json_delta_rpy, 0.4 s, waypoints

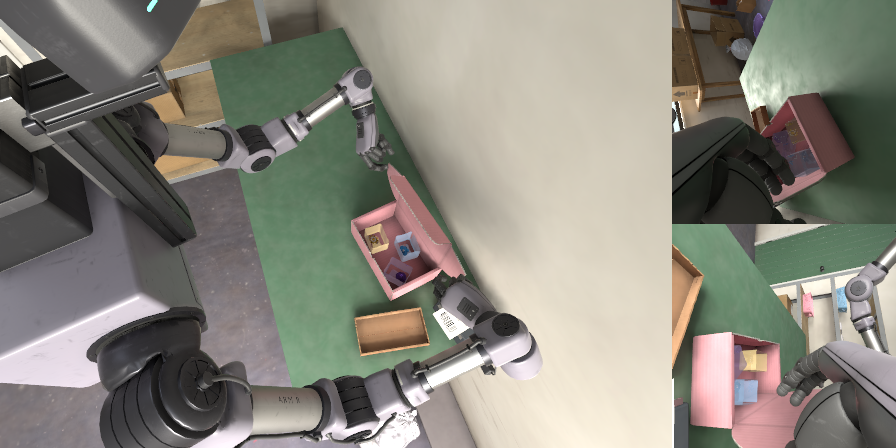R 560 -207 201, 51 44 -74, -59 81 7, 64, tips 15 7 124, 24 87 126, 5 86 125, -11 40 66, -27 38 60. L 598 205 204, 57 -51 -64, 80 53 29, 31, tips 15 -24 125, 23 -70 125, 5 -70 125, -11 -40 66, -27 -38 59. Base. Camera 220 -311 1057, 17 41 -90, 90 -44 -3

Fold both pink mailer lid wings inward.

{"right": {"position": {"x": 28.7, "y": 7.1, "z": 0.9}, "rotation": {"roll": -12.1, "pitch": -15.1, "yaw": 22.5}, "thumb": {"thumb_x": 0.4, "thumb_y": 0.3, "thumb_z": -0.2}, "index": {"index_x": 0.2, "index_y": 0.6, "index_z": 0.0}, "middle": {"middle_x": 0.0, "middle_y": 0.2, "middle_z": 0.0}, "ring": {"ring_x": 0.0, "ring_y": 0.0, "ring_z": 0.3}, "little": {"little_x": 0.1, "little_y": 0.5, "little_z": -0.3}}, "left": {"position": {"x": 0.0, "y": 0.1, "z": -0.1}, "rotation": {"roll": -0.1, "pitch": 0.0, "yaw": 0.0}, "thumb": {"thumb_x": 0.2, "thumb_y": -0.7, "thumb_z": -0.4}, "index": {"index_x": 0.3, "index_y": -0.8, "index_z": 0.6}, "middle": {"middle_x": 0.0, "middle_y": -0.3, "middle_z": -0.1}, "ring": {"ring_x": -0.2, "ring_y": -0.1, "ring_z": -0.3}, "little": {"little_x": -0.2, "little_y": 0.1, "little_z": 0.1}}}
